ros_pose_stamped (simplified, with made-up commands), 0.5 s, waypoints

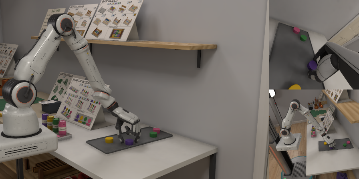R 616 -25 30, 3 -2 -100, 82 -57 3, 32, tips 21 29 176, 22 103 178, 9 62 105, -14 57 94, -30 56 84. Base. Camera -337 -1416 626, 57 80 -19, 82 -58 1
pose: {position: {x: 0.6165, y: -0.0253, z: 0.0300}, orientation: {x: 0.887, y: 0.462, z: 0.008, w: 0.014}}
gripper: {position: 0.0319}
thumb: {thumb_x: 0.0212, thumb_y: 0.0295, thumb_z: 0.1763}
index: {index_x: 0.0216, index_y: 0.1034, index_z: 0.1781}
middle: {middle_x: 0.0088, middle_y: 0.0619, middle_z: 0.1051}
ring: {ring_x: -0.0141, ring_y: 0.0570, ring_z: 0.0939}
little: {little_x: -0.0301, little_y: 0.0557, little_z: 0.0844}
base: {forward: 0.0000, left: 0.0000, turn_left: 0.000}

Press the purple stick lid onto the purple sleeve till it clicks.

pose: {position: {x: 0.6163, y: -0.0253, z: 0.0301}, orientation: {x: 0.887, y: 0.462, z: 0.008, w: 0.014}}
gripper: {position: 0.0213}
thumb: {thumb_x: 0.0213, thumb_y: 0.0354, thumb_z: 0.1763}
index: {index_x: 0.0214, index_y: 0.0942, index_z: 0.1782}
middle: {middle_x: 0.0088, middle_y: 0.0622, middle_z: 0.1050}
ring: {ring_x: -0.0141, ring_y: 0.0565, ring_z: 0.0933}
little: {little_x: -0.0302, little_y: 0.0562, little_z: 0.0837}
base: {forward: -0.0001, left: 0.0000, turn_left: 0.000}
